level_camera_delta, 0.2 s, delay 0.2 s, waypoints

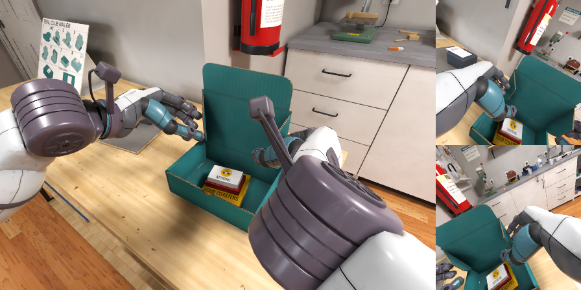R 96 271 327, -34 57 74, 91 0 42, 44, tips 21 26 153, 29 94 153, 6 86 154. L -60 272 416, 79 59 13, 16 1 -99, 45, tips 21 -26 153, 29 -95 154, 6 -86 154. Base. Camera 441, -2 62 79, 100 3 0

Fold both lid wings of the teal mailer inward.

R504499497500470500498t500501501i500496501m500502500 L495501502499530499498t500498500i501502500m500498500 B500500500
